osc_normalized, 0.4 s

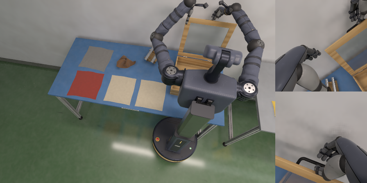R 751 -9 1360, -2 42 -91, 100 2 -1, 18, tips 14 31 124, 21 64 125, 4 64 125, -12 65 121, -27 67 109. L 579 195 1461, 0 0 -100, -100 0 0, 96, tips 15 12 123, 21 -106 124, 4 -106 125, -13 -107 122, -28 -104 102. Base. Camera -558 229 2341, 44 16 -88, 27 -96 -4

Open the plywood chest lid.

[-0.058, -0.080, 0.181, 0.000, 0.000, 0.000, 0.58, 0.000, -0.011, -0.001, 0.000, 0.000, 0.000, 0.000, 0.000, 0.000, 0.000, 0.000, 0.000, 0.000, 0.000, 0.000, 0.000, 0.000, 0.000, 0.000, 0.000, 0.000, -1.00, 0.000, 0.000, 0.000, 0.000, 0.000, 0.000, 0.000, 0.000, 0.000, 0.000, 0.000, 0.000, 0.000, 0.000, 0.000, 0.000, 0.000, 0.000]
